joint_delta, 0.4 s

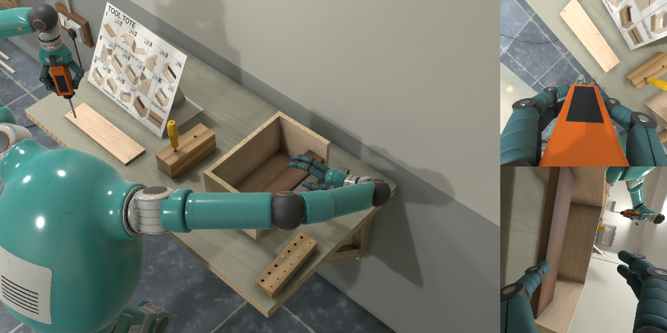R joints 84 96 -97 55 10 106 47, 436 -465 171, 6 97 -23, -21 24 95, 100, tips 0 -59 146, 12 58 146, -12 59 147. L joints 149 89 -79 123 -44 105 12, 309 221 337, -1 -1 -100, 50 -87 0, 35, tips 0 26 144, 12 -26 146, -12 -26 146. Torso joints 416. Base. Camera -686 -941 1605, 57 32 -76, 46 -88 -3

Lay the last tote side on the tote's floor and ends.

R677544589635264446577501t500500500i500500500m500500500 L505508506510509503506485t500464483i500528490m500530488 B500500500
